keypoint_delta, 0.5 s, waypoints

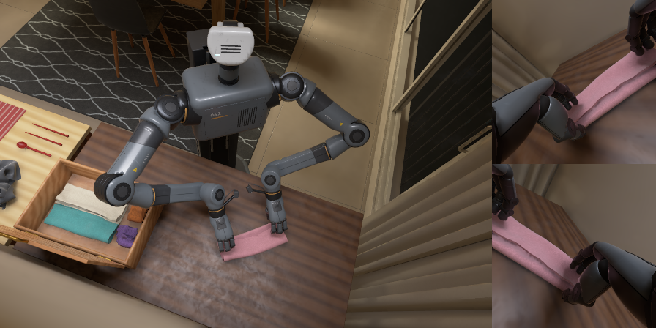R 18 1228 284, 5 98 -17, 31 -18 -94, 44, tips 16 16 124, 26 77 125, 6 77 125, -15 77 121. L 201 1228 349, 5 99 -16, -30 17 94, 43, tips 17 -17 124, 26 -77 125, 6 -77 124, -15 -77 121. Base. Camera 2074, 7 89 45, 100 -8 0

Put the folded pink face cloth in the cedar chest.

R503525494496500506499499497t500500500i500500500m500500500r500500500 L503524492498500505500499496t500500500i500500500m500500500r500500500 B500500500
